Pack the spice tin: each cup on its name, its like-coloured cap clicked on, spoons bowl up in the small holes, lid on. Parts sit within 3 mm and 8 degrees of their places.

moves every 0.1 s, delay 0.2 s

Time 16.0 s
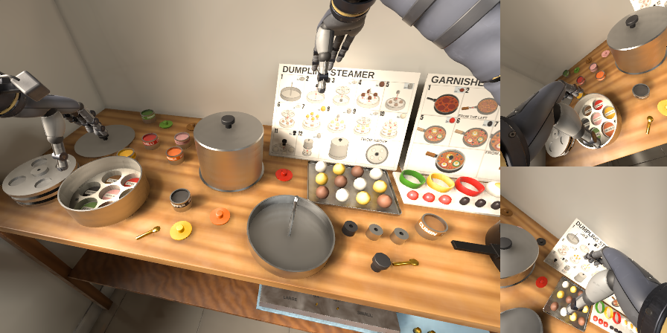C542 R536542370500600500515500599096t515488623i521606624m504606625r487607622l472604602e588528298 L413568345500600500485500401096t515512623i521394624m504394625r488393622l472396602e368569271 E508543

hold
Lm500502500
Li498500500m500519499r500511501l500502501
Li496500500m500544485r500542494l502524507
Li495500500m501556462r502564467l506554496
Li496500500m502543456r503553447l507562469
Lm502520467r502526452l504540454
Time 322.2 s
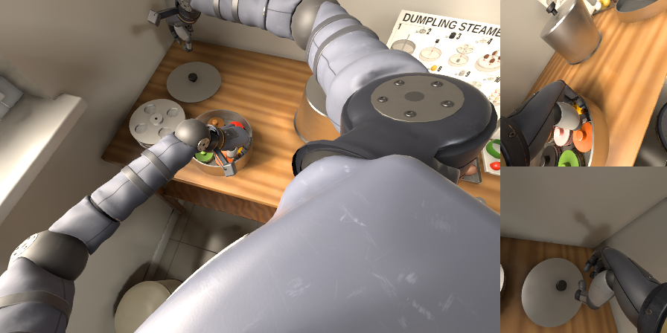C564 R446623417500600500437500578008t517530607i518564608m506543574r490540566l479539560e531567359 L491647331499600501423500436000t516462624i516445625m506455562r490457556l478458551e420594256 E455565

Rt502470518i501531517m498528544
Rt500467513i503535509m499553545
Rt498473504i505522502m500552529 Lt501491497
Rt496485498i506511498m502537509
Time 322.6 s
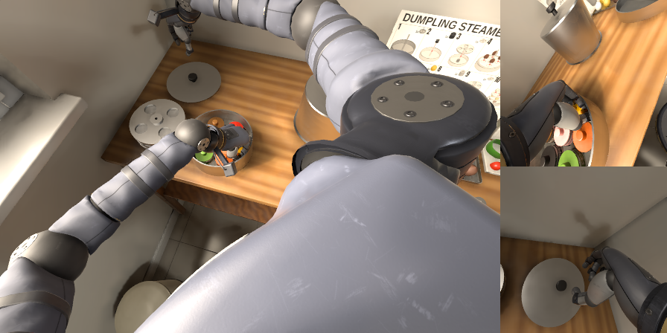C564 R446623417500600500437500578061t519504625i518594626m504566617r490540566l479539560e531567359 L491647331499600501423500436000t516462624i516445625m506455562r490457556l478458551e420594256 E455565

Rt497492498i504505499m502519500
hold
hold
hold
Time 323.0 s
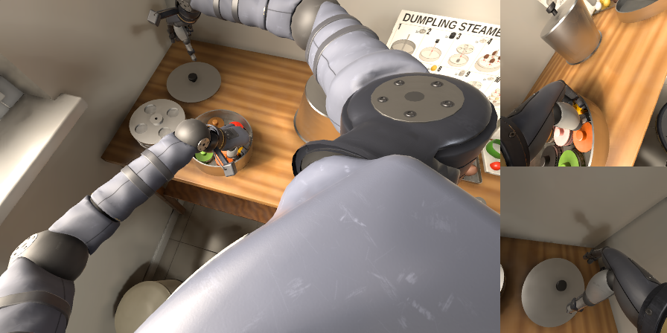C564 R446623417500600500437500578096t515488623i524606624m506605625r490540566l479539560e531567359 L491647331499600501423500436000t515462624i516445625m506455562r490457556l478458551e420594256 E455565

R500504500t500504501i500492501m500496500 Lt501493498i501507498
R500509500t500512501i500485501m500488500 Lt500498499i500502499
R500514499t500512501i500485501m500488500 L500498500t500501500i500499500
R500518500t500513500i500488500m500488500 L500495499t500502500i500498500
R500523500t500512500i500488500m500488500 L498485497t500503500i499497500
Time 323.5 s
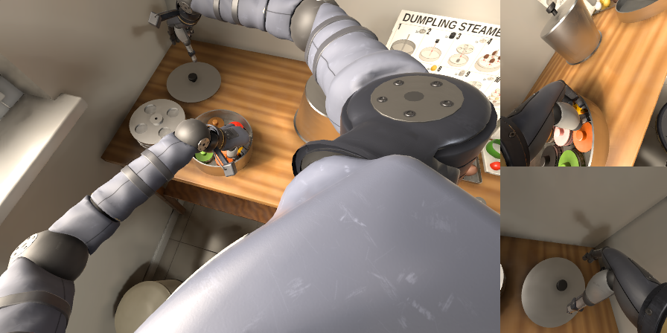C564 R446626418500600500437500577087t515495624i523595625m506599625r490540566l479539560e530568358 L491647331499600501423500436000t515463624i516444625m506455562r490457556l478458551e420594256 E455565

R500525500t500513500i500488500m500488500 L494475494t500504500i499496500
R500523499t500512500i500495500m500488500 L483474483
R500519499t500505500i500495500m500495500 L471478472m500501503r500501502l500501501e464492478
R500514499t500503500m500495500 L464485465i500498500m500501504r500501504l500501503e460493470
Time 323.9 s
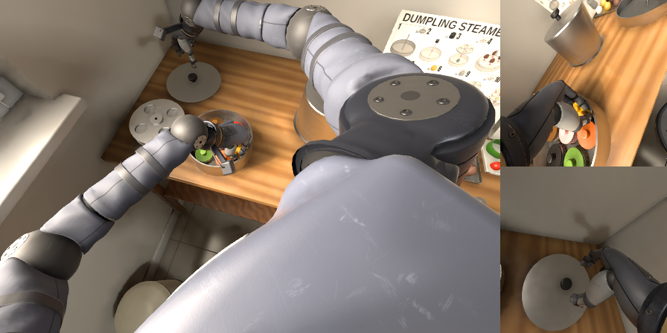C564 R446636417500600500437500577057t515510624i523580625m506584625r490540566l479539560e528572356 L489640328499600501423500436004t515466624i516441625m506455562r490457556l478458551e414591254 E455565

R499510499t500499500i500499500m500499500 L462489462m500501508r500503505l501503504
R499505500t500505500i500498500m500496500r500500499l500500499 L462493461m500500505r500501506l501501506
Rt500501500i500499500m500499500r499500500l500499500 L462493462l500500504
Rt500505500i500497500m500497500r500500499l500500499 L462494462499500499500m500500502r500500504l500500503
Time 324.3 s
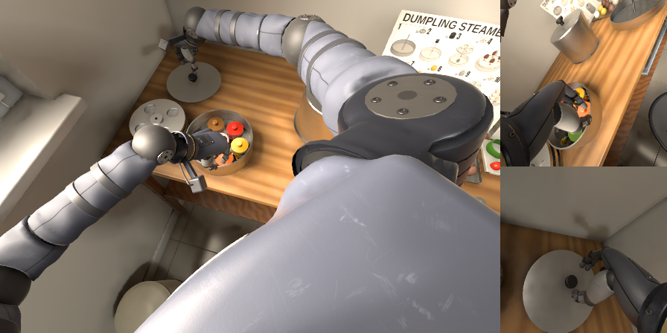C564 R446641417500600500437500577049t515514624i523578625m506579625r490540566l479539560e527574356 L476634316499600501423500436006t515468624i516438626m506456566r490459559l478460554e402589244 E455565

Rt499500500i500501500m500500499r500500501l500500501 L462494462m500500502l500500502
Rt499500500i500501500m500501500 L463494462m500500502r500500502
Rt500499500m500501500 L465494465499501500500m500500502l501500501
L473495472m500500502r500500501
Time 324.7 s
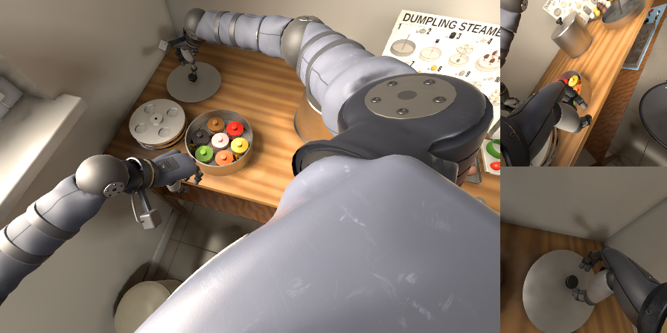C564 R446642417500600500437500577044t515517624i523576625m506577625r490540566l479539559e527574356 L458631297500600501423501436006t515468624i516438626m507456571r490460565l478461558e386585219 E455565

L481496481m500500502
Rr500500499 L490498491m500500502
L497500498
hold
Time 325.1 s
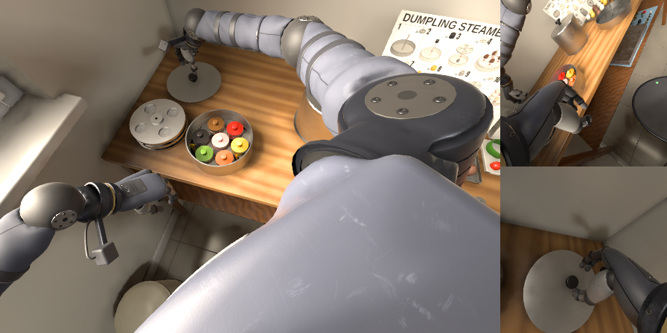C564 R446642418500600500437500577046t515516624i523577625m506578625r490540567l479539560e527574356 L448629287500600501423501437006t515468624i516438626m507456573r490460566l479461559e382581209 E455565

hold
R501506500
R501513500
R500519500
